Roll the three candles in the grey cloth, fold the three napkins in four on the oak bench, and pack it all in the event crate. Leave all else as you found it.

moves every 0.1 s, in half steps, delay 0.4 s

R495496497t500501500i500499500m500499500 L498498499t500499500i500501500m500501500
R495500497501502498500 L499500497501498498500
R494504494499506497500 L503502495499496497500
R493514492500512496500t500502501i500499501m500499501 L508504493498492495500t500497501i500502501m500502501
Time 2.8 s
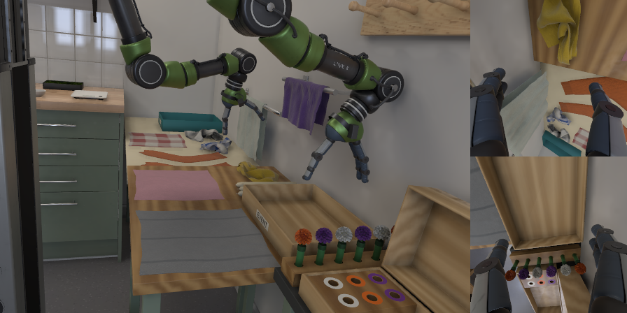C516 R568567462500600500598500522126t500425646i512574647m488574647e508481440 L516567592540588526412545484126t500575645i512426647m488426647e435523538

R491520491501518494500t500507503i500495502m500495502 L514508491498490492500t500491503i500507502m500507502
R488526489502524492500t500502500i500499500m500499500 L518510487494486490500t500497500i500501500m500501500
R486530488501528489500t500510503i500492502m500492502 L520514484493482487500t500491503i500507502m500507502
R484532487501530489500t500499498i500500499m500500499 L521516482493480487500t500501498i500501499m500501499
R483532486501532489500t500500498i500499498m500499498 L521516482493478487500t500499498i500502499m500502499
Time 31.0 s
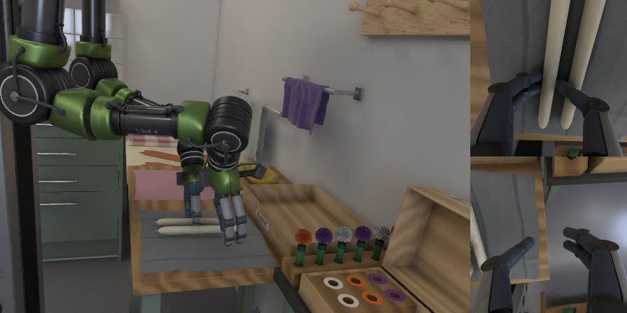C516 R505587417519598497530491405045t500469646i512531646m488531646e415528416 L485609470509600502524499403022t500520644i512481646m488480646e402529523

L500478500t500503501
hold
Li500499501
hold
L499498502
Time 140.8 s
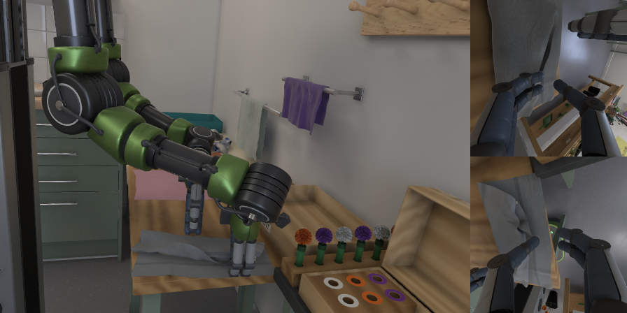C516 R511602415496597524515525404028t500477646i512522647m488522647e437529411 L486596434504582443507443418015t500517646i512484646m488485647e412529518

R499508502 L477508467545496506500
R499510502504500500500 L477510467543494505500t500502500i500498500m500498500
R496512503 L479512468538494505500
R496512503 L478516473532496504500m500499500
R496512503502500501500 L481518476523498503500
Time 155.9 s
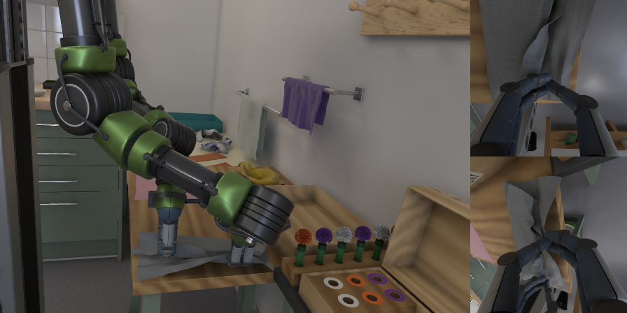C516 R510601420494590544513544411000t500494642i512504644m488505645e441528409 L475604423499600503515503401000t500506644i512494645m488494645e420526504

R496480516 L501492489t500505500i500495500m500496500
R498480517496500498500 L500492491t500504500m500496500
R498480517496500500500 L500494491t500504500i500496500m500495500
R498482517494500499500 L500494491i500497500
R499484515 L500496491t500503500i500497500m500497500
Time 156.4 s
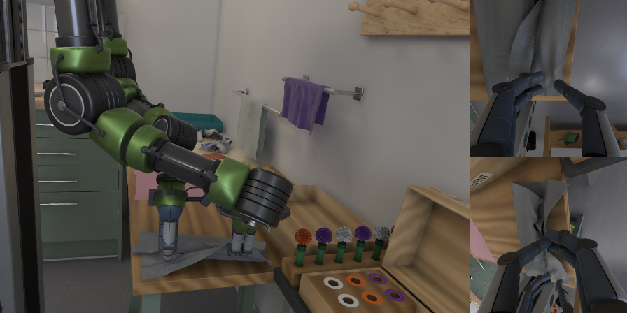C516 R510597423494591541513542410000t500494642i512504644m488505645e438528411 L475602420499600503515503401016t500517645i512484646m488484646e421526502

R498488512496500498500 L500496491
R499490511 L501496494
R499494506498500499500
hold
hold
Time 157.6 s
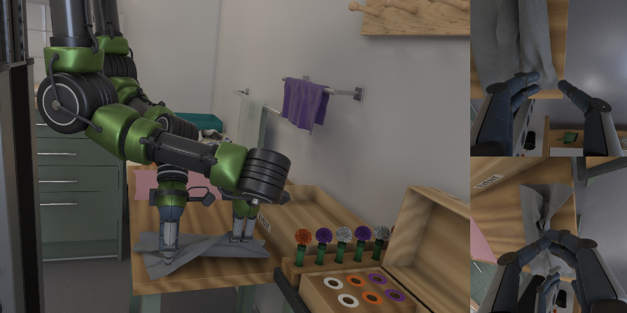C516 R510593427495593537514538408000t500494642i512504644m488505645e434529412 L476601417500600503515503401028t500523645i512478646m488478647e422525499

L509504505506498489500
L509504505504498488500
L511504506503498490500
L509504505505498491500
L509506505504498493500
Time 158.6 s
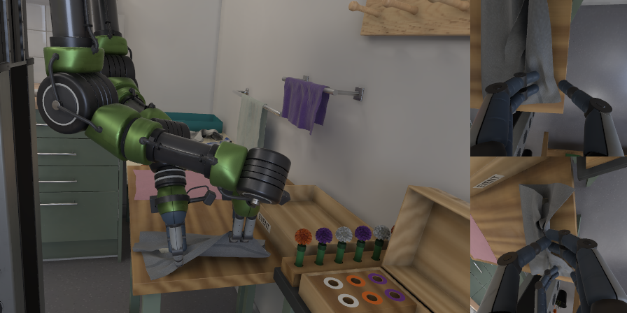C516 R510593427495593537514538408000t500494642i512504644m488505645e434529412 L481603419513598511519509402030t500524645i512477647m488477647e422525498

L505510503
L505512503
L505512503
L504512502
L501512503
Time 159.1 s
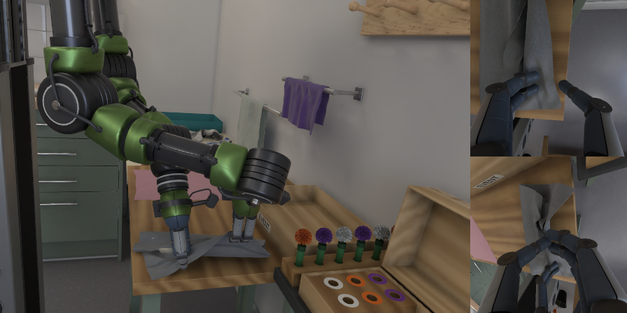C516 R510593427495593537514538408000t500494642i512504644m488505645e434529412 L483605419516598512519509402030t500524645i512477647m488477647e423524497

L501510503
hold
L499502502
hold
hold
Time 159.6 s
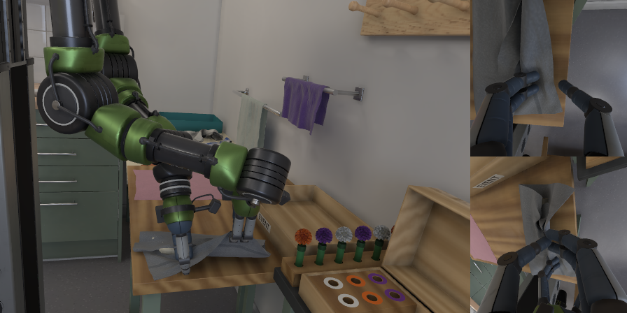C516 R510593427495593537514538408000t500494642i512504644m488505645e434529412 L485608420516598512520509402030t500524645i512477647m488477647e424524496

Lt500499500i500501500m500501500
L498500504t500495499i500504499m500504499
L497500505t500499500i500501500m500501500
L496500507t500494499i500505499m500505499
Lt500498501i500502501m500502501
L496500507t500498500i500501500m500502500
Lt500493498i500506499m500506499
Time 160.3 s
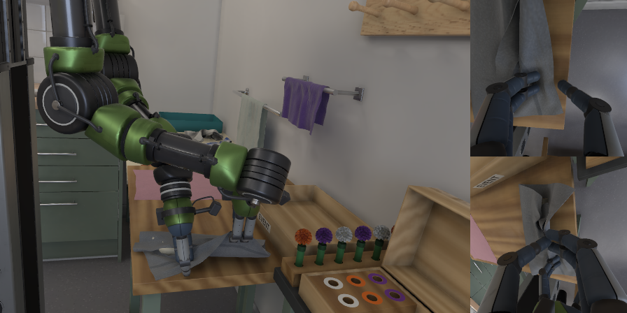C516 R510593427495593537514538408000t500494642i512504644m488505645e434529412 L485609420516598512520509402026t500522645i512479646m488479646e424524496

L496500507t500498500i500502500m500502500
Lt500496499i500503499m500503499
L497498505t500491497i500507498m500507498
Lt500485494i500512496m500512496
Lm500511496
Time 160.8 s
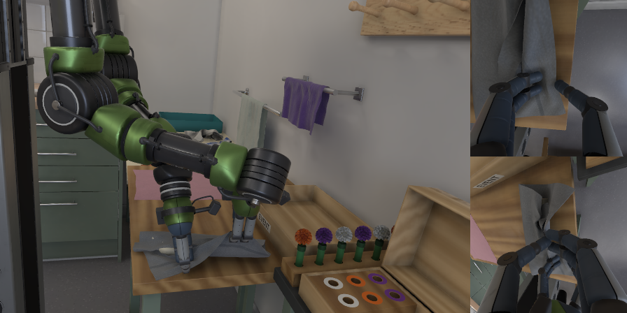C516 R510593427495593537514538408000t500494642i512504644m488505645e434529412 L484609421516598512520509402016t500516644i512483646m488484646e424524497

Lt500492496i500508497m500508497
L498500504t500494498i500506498m500507498
hold
L497498505
Lt500493498i500506498
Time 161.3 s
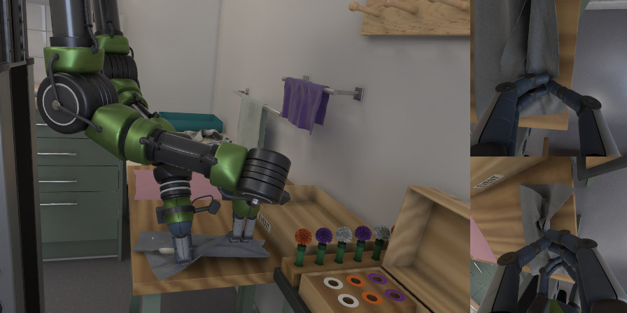C516 R510593427495593537514538408000t500494642i512504644m488505645e434529412 L484609422516598512520509402000t500505640i512493643m488493643e423524498

Li500507498m500507497
Lt500493497
Li500508497m500508497
L497500501t500492496
hold
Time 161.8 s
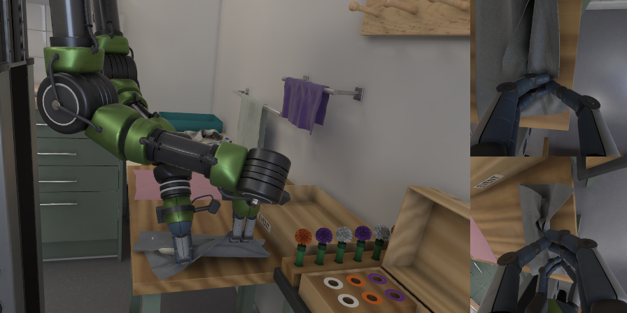C516 R510593427495593537514538408000t500494642i512504644m488505645e434529412 L484609422516598512520509402000t500504641i512493644m488493644e423524498

Li500508497m500509497
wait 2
Li500508497
Lt500491496
hold
Lm500509496
R496496503 L498496504i500509496
L496494503
R497494505 L496492503
R497494505497498501500 L495488504497500501500
R496492507 L495484504
R497490510496500500500 L494482506
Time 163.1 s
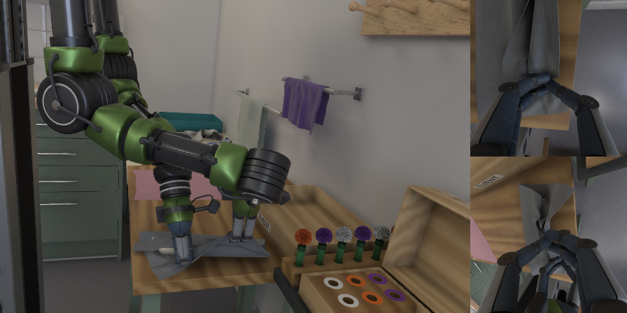C516 R510593427495593537514538408000t500494642i512504644m488505645e434529412 L484609422516598512520509402000t500504642i512494645m488494645e423524498

R496488512494500499500 L492480507
R496488512492500498500 L492480507
R496488512492500498500 L492480507
R498490512494500499500 L491480509
R498490512494500499500 L491480509
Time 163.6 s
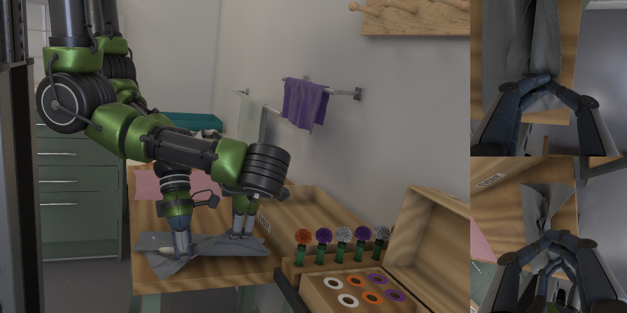C516 R510591428494593535514536408000t500494642i512504644m488505645e434529412 L484606423515598511519508402000t500504642i512494645m488494645e422525500

R498490512494500499500 L491480509
R498490512494500499500 L493480510
R498490512494500499500 L492480511
R498490512494500499500 L492480511
R498492512492500498500 L493482512
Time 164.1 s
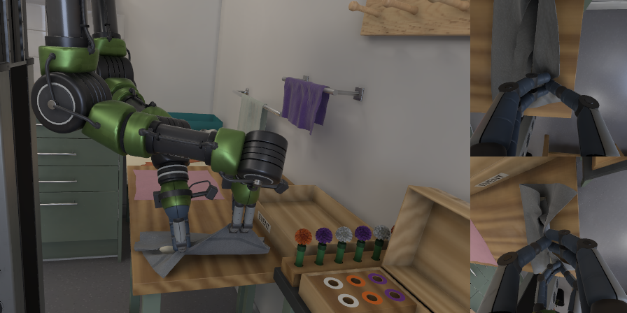C516 R510589430495595530515531406000t500494642i512504644m488505645e431529413 L482602424515598511520508402000t500504642i512494645m488494645e420526503

R498492512 L494482511500502500500
R498492512494500499500 L495482513497504501500
R498492512494500499500 L494482515495504502500
R497492514492500498500 L494482515493506501500
R497492514492500498500 L494480515490506502500
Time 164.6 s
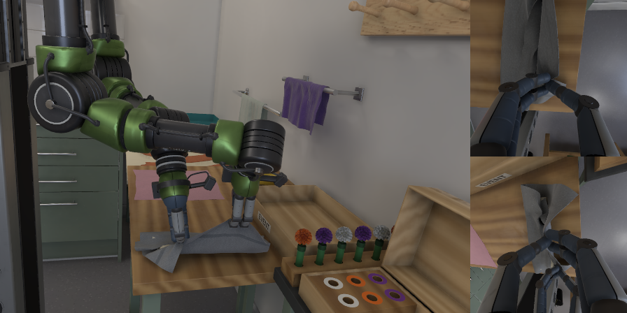C516 R510588433496597525515525404000t500494642i512504644m488505645e430529413 L481598427515598511519508402000t500504642i512494645m488494645e418527505

R497492514494500499500 L493482517490508502500
R495492513494500499500 L493484517492506502500
R496492512494502499500 L495484518495506502500
R497494514492502498500 L495486518496504500500
R498494512492502498500 L495486518497502501500
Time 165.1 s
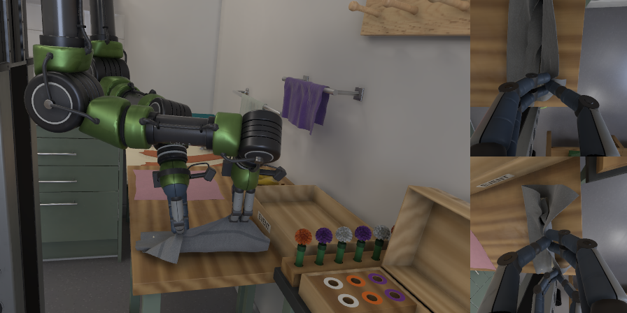C516 R510587435497598520515520403000t500494642i512504644m488505645e428529414 L480594429515599506515503401000t500504642i512494645m488494645e415528509

R497494514 L495488518
R497492514494500499500 L495488518
R497494514494502499500 L495488518
R497494514492502498500 L497488519
R497494514492502498500 L496490520
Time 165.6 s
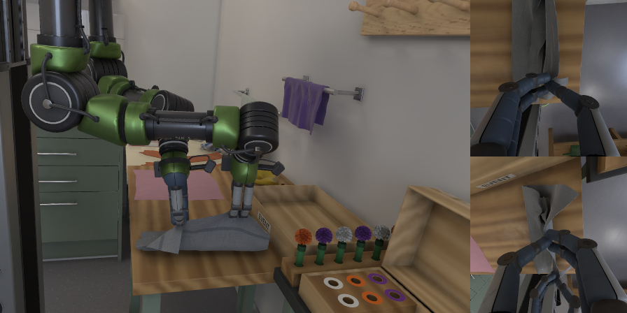C516 R509585438498599515514515402000t500494642i512504644m488505645e427529413 L479591433514599501512500401000t500504642i512494645m488494645e412528514

R497494514492502498500 L496490520
R496494512494502499500 L496492520
R496496512494502499500 L498492517
R497496510 L499492515
R498496508496502500500 L498494512
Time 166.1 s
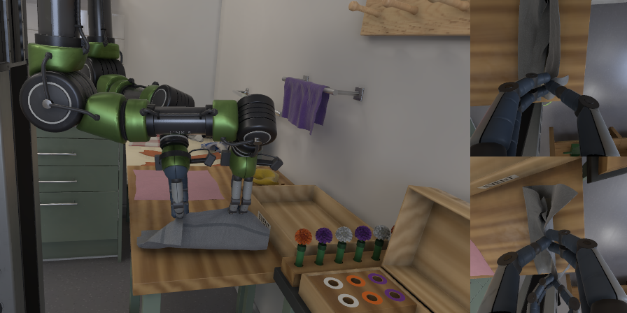C516 R509584441499600509513510401000t500494642i512504644m488505645e426529413 L479588437513599501512500401000t500504642i512494645m488494645e410529516

R497498505
R498498504 L497498505
hold
hold
hold
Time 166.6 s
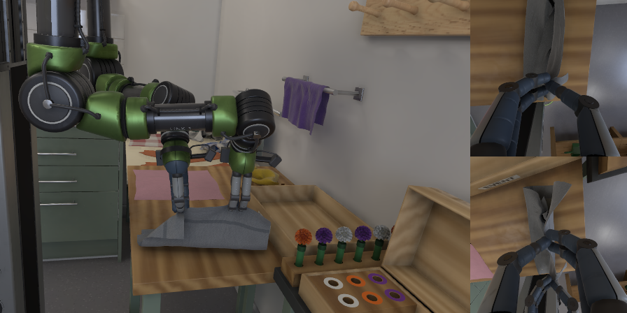C516 R509584443499600505512505401000t500494642i512504644m488505645e426529413 L478587440513599501512500401000t500504642i512494645m488494645e408529518

hold
hold
hold
hold
hold
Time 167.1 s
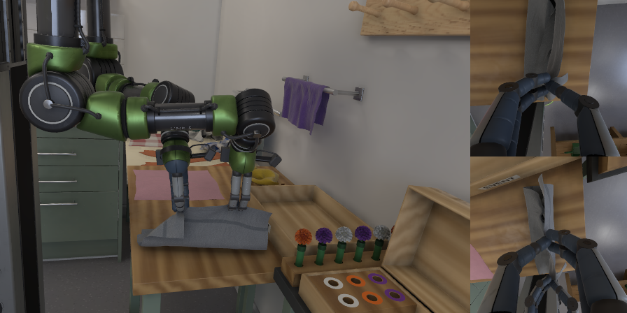C516 R509584443499600505512505401000t500494642i512504644m488505644e426529413 L478587441513599501512500401000t500504642i512494645m488494645e408529519

hold
hold
hold
hold
hold
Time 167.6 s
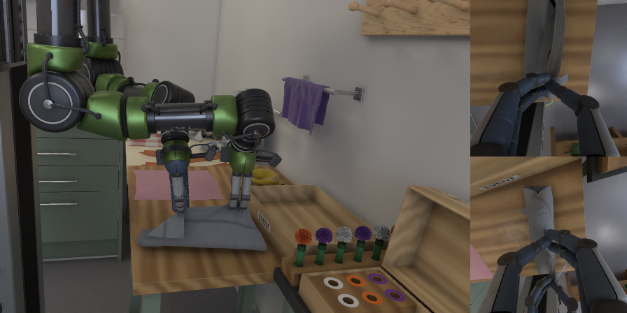C516 R509584443499600505512505401000t500494642i512504644m488505645e426529413 L478587441513599501512500401000t500504642i512494645m488494645e408529519

hold
hold
hold
hold
hold
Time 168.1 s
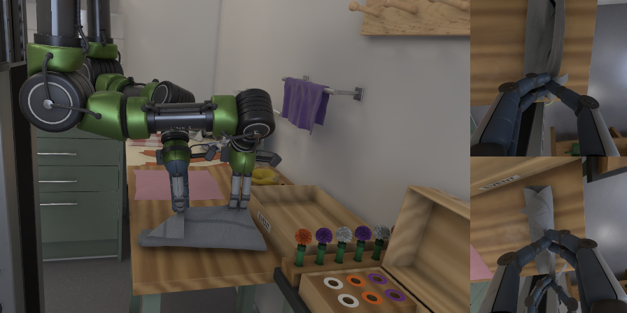C516 R509584443499600505512505401000t500494642i512504644m488505644e426529413 L478587441513599501512500401000t500504642i512494645m488494645e408529519

hold
hold
hold
hold
hold
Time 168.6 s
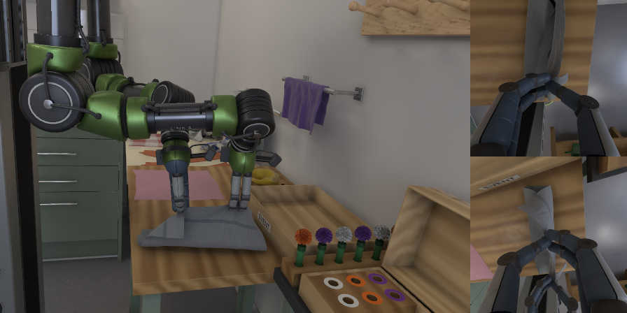C516 R509584443499600505512505401000t500494642i512504644m488505644e426529413 L478587441513599501512500401000t500504642i512494645m488494645e408529519

hold
hold
hold
R498498504498500499500 L498500504498500499500
R498500508496500498500 L497500505496502498500
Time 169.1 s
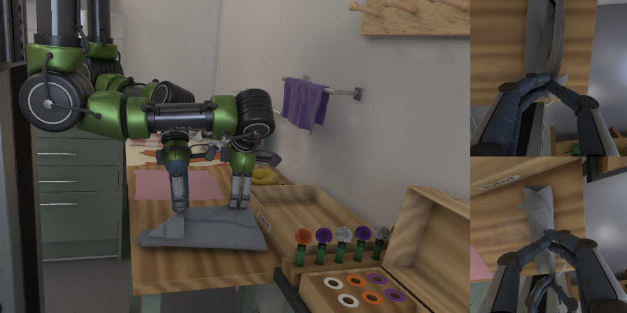C516 R509584443499600505512505401000t500494642i512504644m488505645e426529413 L478587441513599501512500401000t500504642i512494645m488494645e408529519

R497500514494500499500 L497502510496502500500
R495502518494500499500 L497502514494502499500
R496502520492502498500 L497504519492502498500
R497504523490502497500 L496506520490502497500
R496506525489502499500 L496508520490502497500
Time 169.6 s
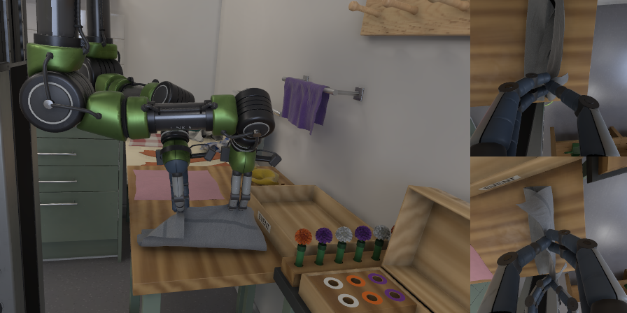C516 R509584443499600504512504401000t500494642i512504644m488505644e426529413 L478587441514599500511499401000t500504642i512494645m488494645e408529519

R496508525490500497500 L496508520491502500500
R497508523489500499500 L496508520491502500500
R498508521490500497500 L496508520489500499500
R498508521489502499500 L497508519490502497500
R496510520489502499500 L496510520490502497500
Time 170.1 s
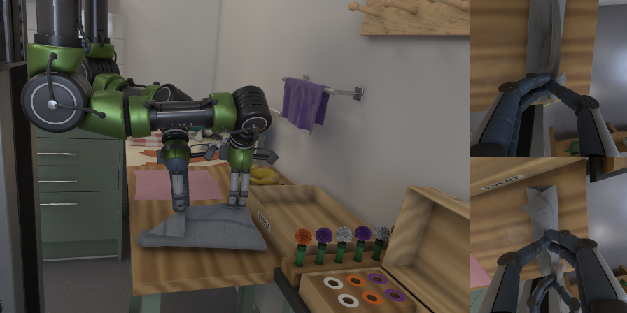C516 R508585448500600497511497401000t500494642i512504644m488505644e426529412 L478589445515599494510492401000t500504642i512494645m488494645e404529523

R498510521489502499500 L497510519492502498500
R496512520492502498500 L497512519491502500500
R499514520492500498500 L498512517491502500500
R497516519492500498500 L498512517489502499500
R498516517489500499500 L496514516489502499500
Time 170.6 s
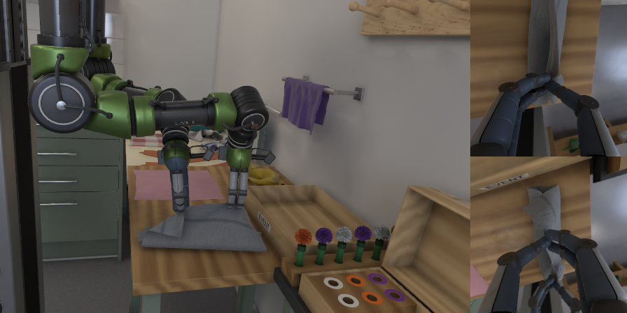C516 R508587452501599489510489401000t500494642i512504644m488505644e428529412 L478591449516598486508485402000t500504642i512494645m488494645e400528526

R498516517489502499500 L496514516489502499500
R498518517489502499500 L496516516490502497500
R498518517491502500500 L498514517492500498500
R499518515491500500500 L499516515491500500500
R497518514491500500500 L499514515491500500500
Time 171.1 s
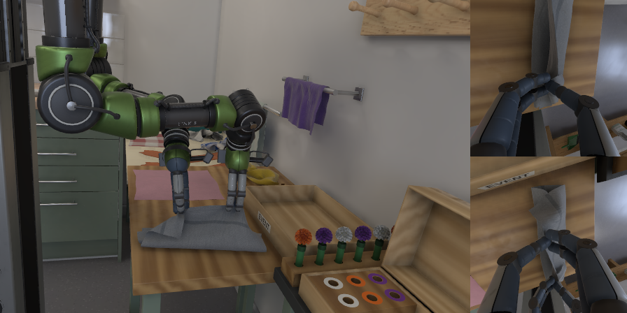C516 R508591456502598481509481402000t500494642i512504644m488505644e430529413 L477594452516596479507477403000t500504642i512494645m488494645e396528527

R497518514489500499500 L497516514489502499500
R497518514489500499500 L497516514489502499500
R498520512488500498500 L498518512488502501500m500507497
R498520512488500498500 L498518512490502502500
R498520512489500499500 L499518511491500500500
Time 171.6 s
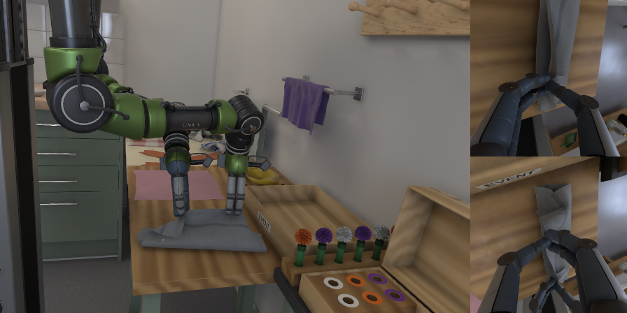C516 R508595460502597474509474404000t500494642i512504644m488505644e433529415 L477597456516595472506470405000t500503641i512494645m488496644e394528528

R498520512489500499500 L499516511491500500500t500491496
R498520512489500499500 L498516512491500500500
R498520512490500497500 L498516512490502502500
R496520512492500498500 L498516512i500510496
R499520511494500499500 L496516512495500502500
